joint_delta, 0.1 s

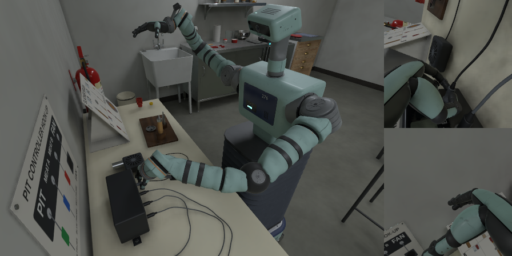R joints 19 103 35 118 98 -70 135, 464 -324 499, 68 65 -34, 70 -71 7, 81, tips 13 -10 103, 18 89 104, 3 90 105. L joints 69 20 -40 59 89 -67 -48, 648 0 35, 44 -1 -90, 4 100 0, 3, tips 17 -28 90, 16 -50 92, 6 -38 53. Torso joints 237. Base. Camera 697 530 625, -38 -74 -56, -89 46 0

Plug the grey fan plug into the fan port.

R500499501500501498500500 L503518498542503479541503t501503500i500499500m500500500 B500500500
